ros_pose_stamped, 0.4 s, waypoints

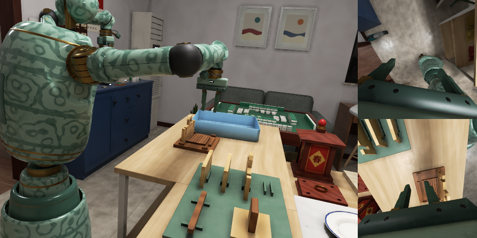R 508 -387 196, 1 0 -100, -54 84 0, 36. L 410 347 330, 0 0 -100, 0 -100 0, 110. Base. Camera -219 -1045 392, 64 73 -25, 76 -64 9
right_pose: {position: {x: 0.5083, y: -0.3867, z: 0.1962}, orientation: {x: -0.284, y: 0.959, z: 0.001, w: 0.004}}
right_gripper: {position: 0.0356}
left_pose: {position: {x: 0.4096, y: 0.3470, z: 0.3303}, orientation: {x: 1.000, y: 0.000, z: 0.000, w: 0.000}}
left_gripper: {position: 0.1100}
base: {forward: 0.0000, left: 0.0000, turn_left: 0.000}

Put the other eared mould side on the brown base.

right_pose: {position: {x: 0.4686, y: -0.5252, z: 0.1834}, orientation: {x: -0.289, y: 0.957, z: -0.001, w: -0.001}}
left_pose: {position: {x: 0.4097, y: 0.3471, z: 0.3303}, orientation: {x: 1.000, y: 0.000, z: 0.001, w: 0.000}}
